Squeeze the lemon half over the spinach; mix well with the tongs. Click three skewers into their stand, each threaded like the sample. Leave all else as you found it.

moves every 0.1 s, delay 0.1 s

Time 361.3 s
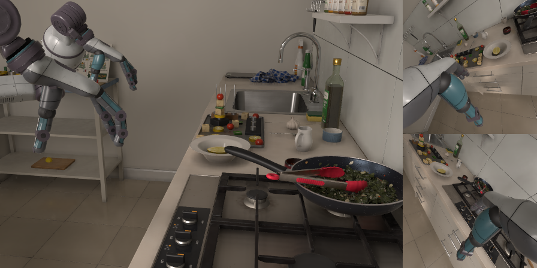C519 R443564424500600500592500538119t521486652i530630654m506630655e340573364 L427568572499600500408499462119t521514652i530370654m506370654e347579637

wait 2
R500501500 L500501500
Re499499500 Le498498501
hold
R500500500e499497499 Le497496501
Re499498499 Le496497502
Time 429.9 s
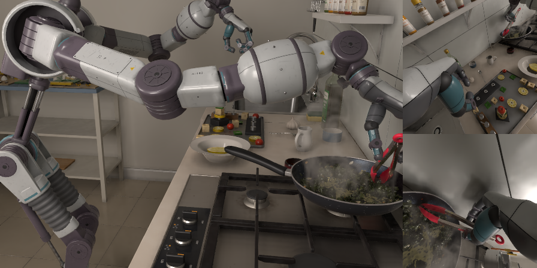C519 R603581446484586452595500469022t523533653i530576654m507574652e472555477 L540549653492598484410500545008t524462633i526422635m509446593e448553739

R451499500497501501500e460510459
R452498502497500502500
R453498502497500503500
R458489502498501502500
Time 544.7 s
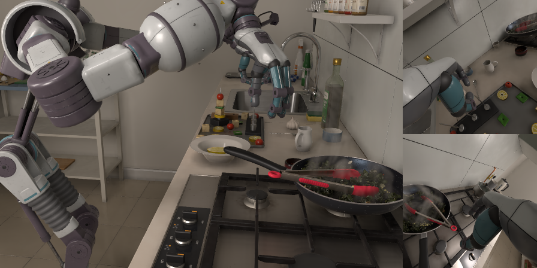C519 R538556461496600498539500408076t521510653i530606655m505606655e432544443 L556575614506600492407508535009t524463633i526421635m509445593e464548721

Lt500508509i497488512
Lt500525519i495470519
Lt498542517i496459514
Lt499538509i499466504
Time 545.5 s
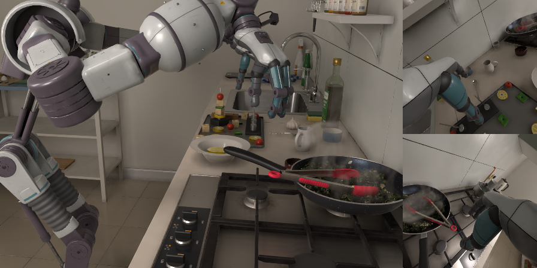C519 R538556461496600498539500408076t521510653i530606655m505606655e432544443 L556575614506600492407508535084t522512652i522372653m509445593e464548721

hold
L497503499t499495501i499508502
L494506498t500491501i500512502
L488511495499500501500t500489501i500514501
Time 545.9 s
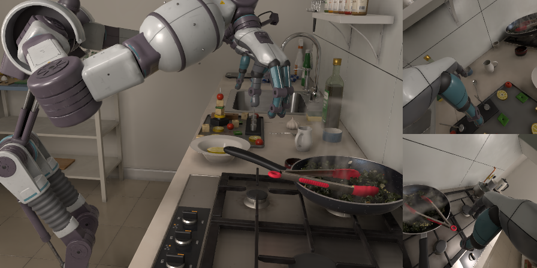C519 R538556461496600498539500408076t521510653i530606655m505606655e432544443 L555575614506600492407508535081t521512652i521375654m509445593e464549721

L483514493499500502500t500488501i500511500
L478519491499500503500i500510500
L476520490498500503500i500510500
L475521489498500502500t500499498i500511500
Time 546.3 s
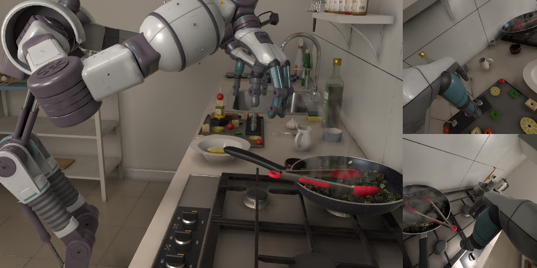C519 R538556461496600498539500408076t521510653i530606655m505606655e432544443 L547582611503600491407506535059t521497655i522391655m509445593e462554723

L475521490498500502500t500496499i500511500e494511503
L475521490498500503500t500492500i500505500
L476520490498501503500t500490500i500505500
L475522489499501503500t500489500i500504500
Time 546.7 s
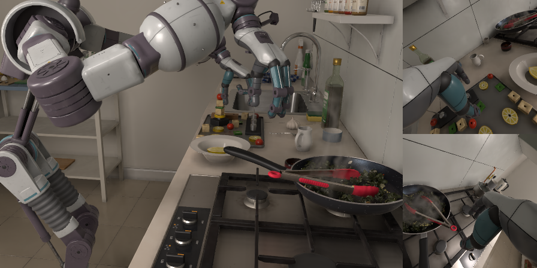C519 R538556461496600498539500408076t521510653i530606655m505606655e432544443 L536591606500599488406504535048t521492653i522402655m509445593e459560724

L475521489499500503500t500489500
L476521490499500503500t500499500
L476520490498500502500t500497500i500506500m500500498e494512501
L477519491498500502500t500499500i499500500m499500500
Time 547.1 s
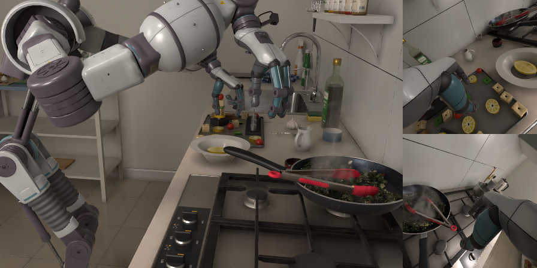C519 R538556461496600498539500408076t521510653i530606655m505606655e432544443 L526600602496599486406501535037t521483653i522406655m509445593e457566724

L480517492499500502500t500495500i500499500
L485514494499500502500m500500501
L491508496i500499500
L496504498
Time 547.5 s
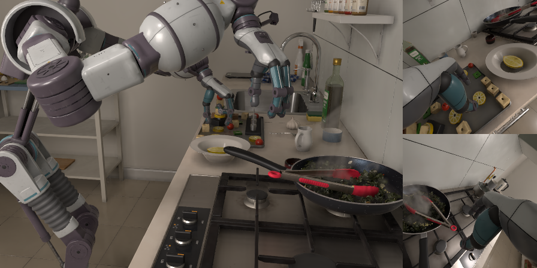C519 R538556461496600498539500408076t521510653i530606655m505606655e432544443 L518606599494599484406500535033t521479653i522406655m508445593e455570724

hold
hold
hold
Le502492502
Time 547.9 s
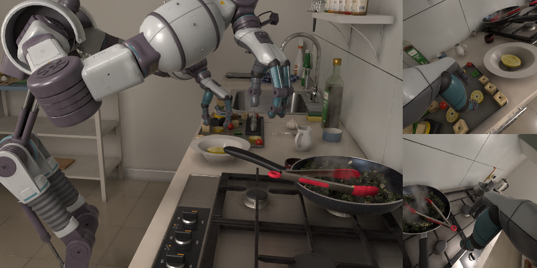C519 R538556461496600498539500408076t521510653i530606655m505606655e432544443 L518607598494599484406500535033t521478653i522406655m509445593e455570724

Le505481505
Le507474506
Le507472505
Le507471504
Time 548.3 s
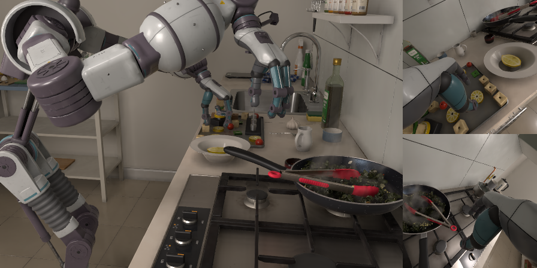C519 R538556461496600498539500408076t521510653i530606655m505606655e432544443 L518607598494599484406500535033t521478653i522406655m509445593e457561726

Le506471504
L499501500e505476503
hold
hold
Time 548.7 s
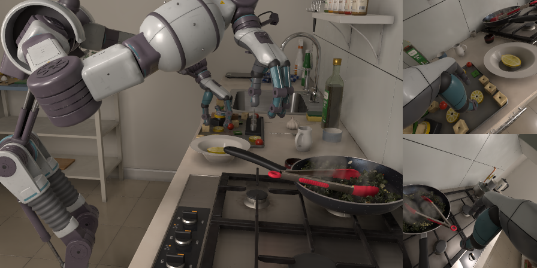C519 R538556461496600498539500408076t521510653i530606655m505606655e432544443 L518607598494599484406500535033t521478653i522406655m509445593e459551727

L499510498500501501500
L498521496
L498527496
L499525497
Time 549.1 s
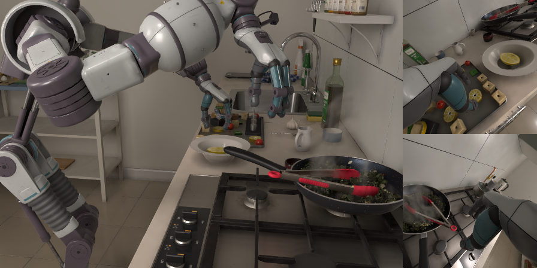C519 R538556461496600498539500408076t521510653i530606655m505606655e432544443 L517613597493598484407499536032t521478653i522406655m509445593e459556726

L500517498e499508498
L500508499e500502499
L500503500t500498500i500502500
Lt500495500i500505500
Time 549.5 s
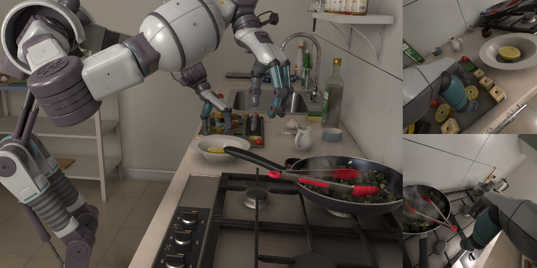C519 R538555461497600498539500408076t521510653i530606655m505606655e432543443 L517618597493598484407499536033t521479653i522406655m509445593e459558725

L500504500t500495500
Lt500495500i500505500
Lt501494500i501505500
L501504500i501505500
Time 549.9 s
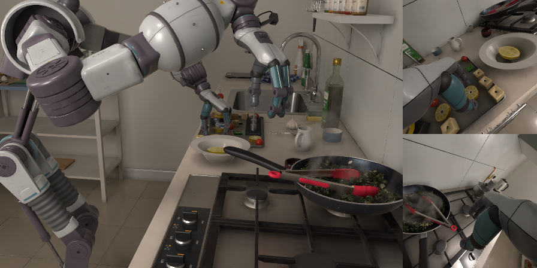C519 R538556461496600498539500408076t521510653i530606655m505606655e432544443 L517618597493598484407499536029t521477654i522411655m509445593e459558725

Lt501494500i501505500
Lt500496499i500502499
Lt500493499i500505499m500500498
Lt501489498i501508498m500501496
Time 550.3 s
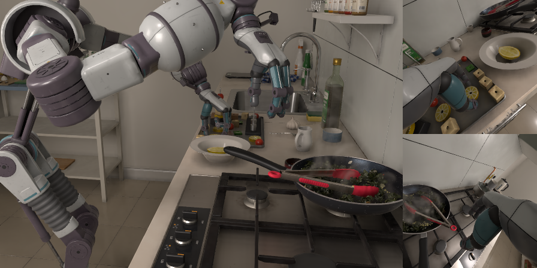C519 R538556461496600498539500408076t521510653i530606655m505606655e432544443 L517618597493598484407499536027t521477654i523413655m509445593e459558725

Lt501488498i501509498
Lm500500496
Lm500500496
Li501507499m500500496
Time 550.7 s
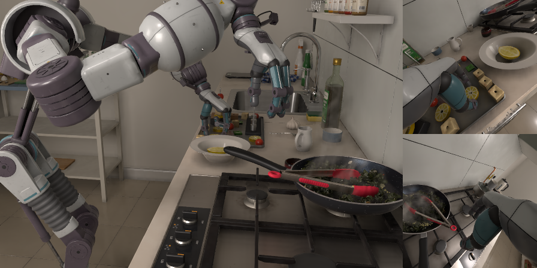C519 R538556461496600498539500408076t521510653i530606655m505606655e432544443 L516618597492598484407498536026t521476653i523415654m509446588e459558725

Lm500500496
hold
Lm500500496
hold
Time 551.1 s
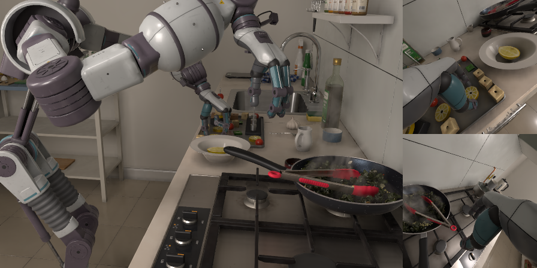C519 R538555461496600498539500408076t521510653i530606655m505606655e432544443 L517618596493598484407499536026t521476653i523415654m509446584e459558725

Lm500500497
L501502500m500499498
L501496500
L501486500
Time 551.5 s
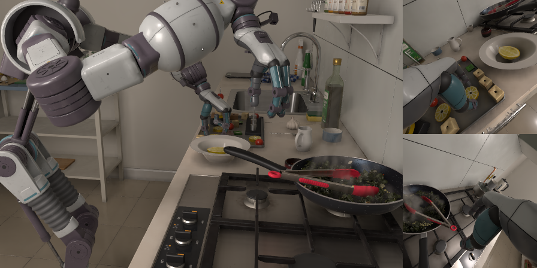C519 R538556461496600498539500408076t521510653i530606655m505606655e432544443 L516618596493598484407499536026t521476653i523415654m509445580e459558725

L501468500e503483503
L500455501e505474504
L503450504500501500500e504470505
L509452508500502500500e502471506
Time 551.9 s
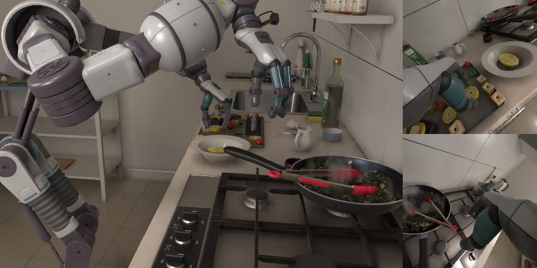C519 R539556461496600498539500408076t521510653i530606655m505606655e432544443 L517606597494598484407500535026t521475653i523414655m509445579e460551726

L520458516500504500500e498473509
L529468525500506501500e494478512
L537473531500508501500e493482512
L540475533500509500500e493485511
